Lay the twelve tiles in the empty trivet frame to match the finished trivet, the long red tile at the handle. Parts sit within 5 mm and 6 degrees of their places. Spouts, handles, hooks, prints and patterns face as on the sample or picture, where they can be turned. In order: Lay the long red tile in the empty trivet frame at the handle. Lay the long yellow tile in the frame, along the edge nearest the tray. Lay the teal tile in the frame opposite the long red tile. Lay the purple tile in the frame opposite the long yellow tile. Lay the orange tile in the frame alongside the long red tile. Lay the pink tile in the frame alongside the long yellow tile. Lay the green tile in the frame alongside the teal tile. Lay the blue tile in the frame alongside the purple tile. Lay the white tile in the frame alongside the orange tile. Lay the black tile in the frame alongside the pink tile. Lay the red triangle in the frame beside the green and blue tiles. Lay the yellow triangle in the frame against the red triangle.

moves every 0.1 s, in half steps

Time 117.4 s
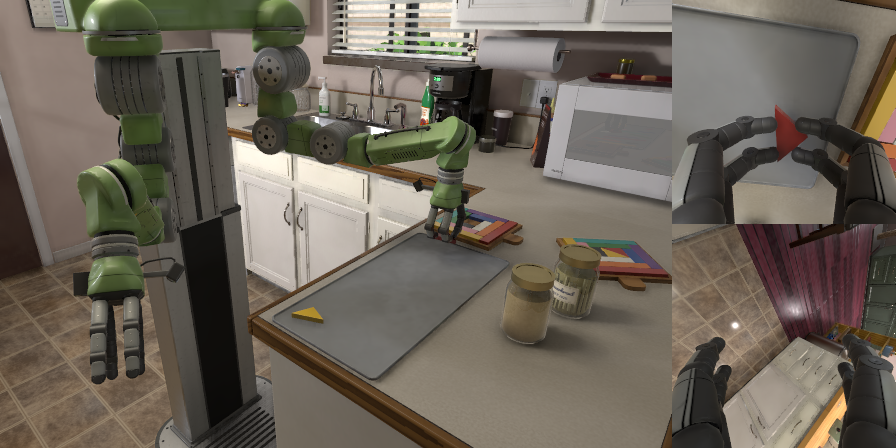C524 R428608371515579440533439428126t518426647i518574647m482574647r482426647e402599472 L568627511500600499556501583017t519518631i518485630m482487631r482516631e498575543

L557502594501466498500
L557502594501466498500
L557502594501468498500
L556502596503468499500
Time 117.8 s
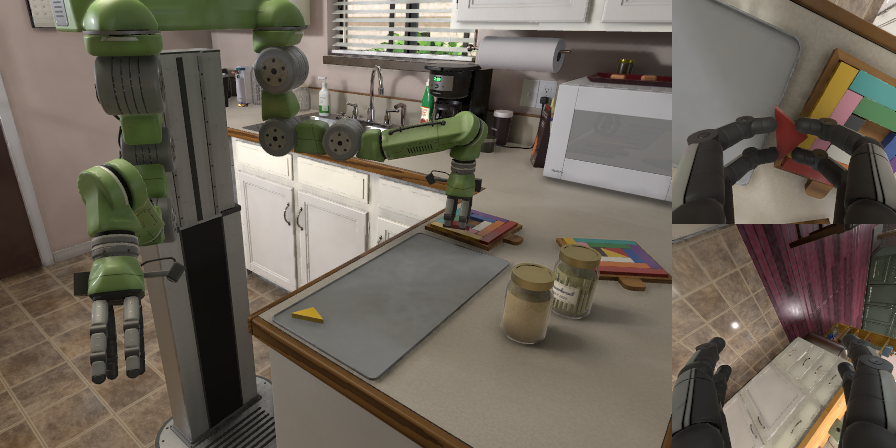C524 R428608371515579440533439428126t518426647i518574647m482574647r482426647e402599472 L580628531500600500535500594017t519518631i518485630m482487631r482516631e504574548

L556504596503468499500
L557506594501468498500
L555508590501470498500
L546508578501474498500
